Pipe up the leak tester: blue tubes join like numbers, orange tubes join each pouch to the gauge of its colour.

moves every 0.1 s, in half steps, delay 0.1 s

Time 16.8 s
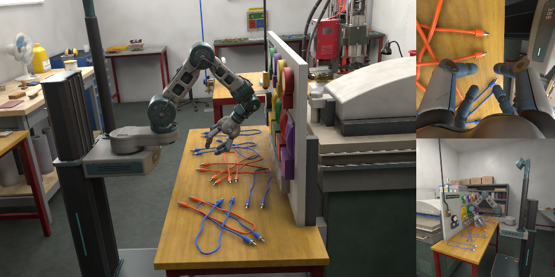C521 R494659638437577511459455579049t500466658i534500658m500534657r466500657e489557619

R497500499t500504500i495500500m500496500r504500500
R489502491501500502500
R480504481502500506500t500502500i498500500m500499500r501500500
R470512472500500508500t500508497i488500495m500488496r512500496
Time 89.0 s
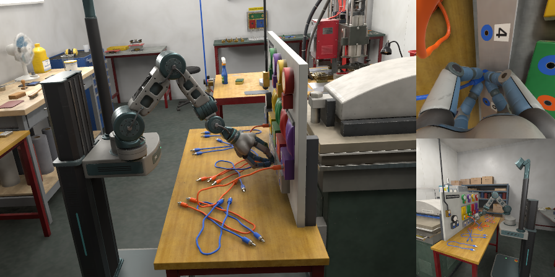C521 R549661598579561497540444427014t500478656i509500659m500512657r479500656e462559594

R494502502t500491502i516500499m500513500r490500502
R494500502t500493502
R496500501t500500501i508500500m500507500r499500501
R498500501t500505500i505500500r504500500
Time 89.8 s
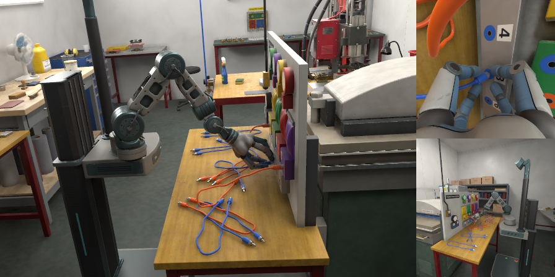C521 R547661598579562497541444427034t500474657i527500657m500527657r474500657e461559595

Rt500504500
Rt500505500i495500500m500495500r504500500
Rt500500499i494500500m500494500r506500500
Ri494500500m500494500r501500500
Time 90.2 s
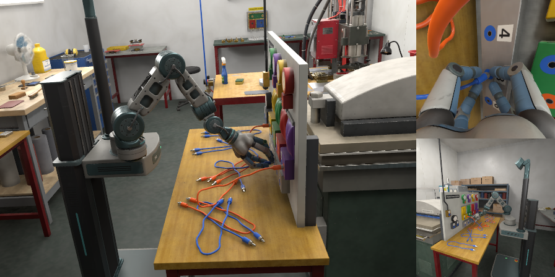C521 R547661598579562497541445427027t500477658i524500658m500522658r477500658e461559595

Rt500499500i495500500m500494500
Ri494500500m500494500r500500499
Ri494500499m500494499
Ri494500500m500494500
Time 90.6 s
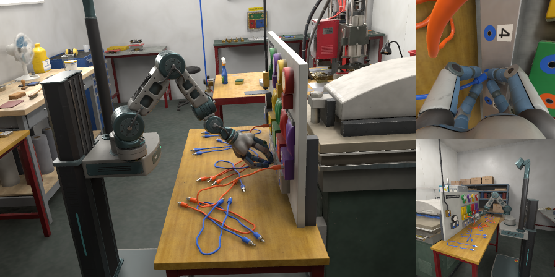C521 R547661598579562497541444427021t500475658i517500658m500516658r478500658e461559595

Ri495500500m500494500
Ri495500500m500495500
Ri495500500m500494500
Ri494500500
Rt500502500i497500499m500497499r501500500
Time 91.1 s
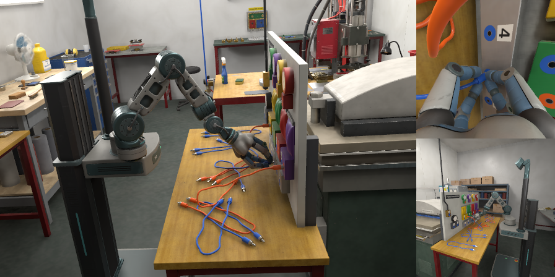C521 R547661598579562497541444427016t500475658i512500658m500510659r478500658e461559595

Rt500517492i475500483m500474482r525500487
Rt500532480i456500460m500456459r544500467
Rt500539469i448500439m500447438r553500448
Rt500538471i449500442r550500450
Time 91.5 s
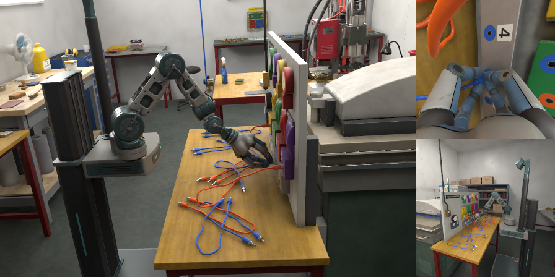C521 R547661598579561497541444427010t500479657i509500657m500508658r481500656e461559595

Rt500536472i450500442m500449440
Rt500536473
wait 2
R500500500
R500498500
R504498501
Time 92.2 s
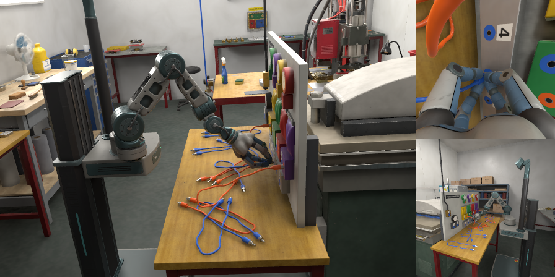C521 R547661598579561497540444427009t500480656i508500657m500507657r482500656e461559595

R511500501
R515502500
R521502500500500500500
R525502501
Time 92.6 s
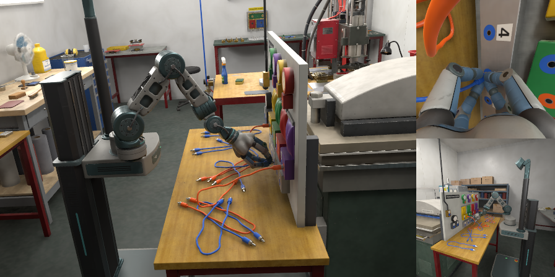C521 R547661598578562497541445427008t500480656i508500657m500507657r482500656e461559595

R529502499
R532504501
R535504499
R533506498
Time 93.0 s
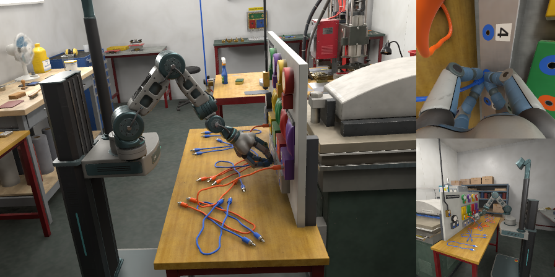C521 R549661598578563497541445428008t500480655i508500657m500507657r482500656e463559595

R537506499
R539506498
hold
hold
